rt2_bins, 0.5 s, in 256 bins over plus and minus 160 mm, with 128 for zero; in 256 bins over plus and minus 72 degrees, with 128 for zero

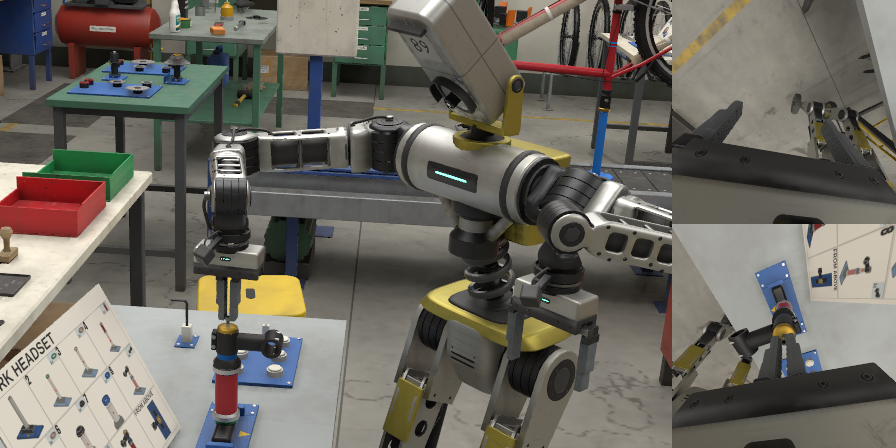R 470 -161 961, 0 0 -100, 63 -78 1, 8. L 300 380 1031, 0 0 -100, 0 -100 0, 110. Base. Camera 1401 1160 1662, -63 -71 -31, -76 65 5

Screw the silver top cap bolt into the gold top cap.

0 128 128 122 128 128 128 255 128 128 128 128 128 128 0 128 128 128
